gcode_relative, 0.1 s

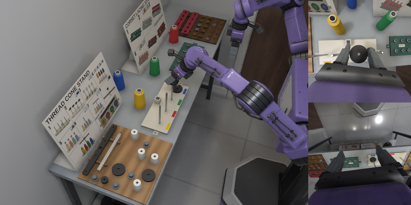R 379 -191 259, 0 0 -100, 0 100 0, 94. L 623 -35 162, 52 -17 -84, -30 -95 0, 55. Base. Camera 405 960 1131, 19 -64 -75, -96 -29 0

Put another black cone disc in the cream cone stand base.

T2 G91 G1 X0.3 Y-0.7 Z-9.9 A0.0 B0.0 C0.0 S51.2
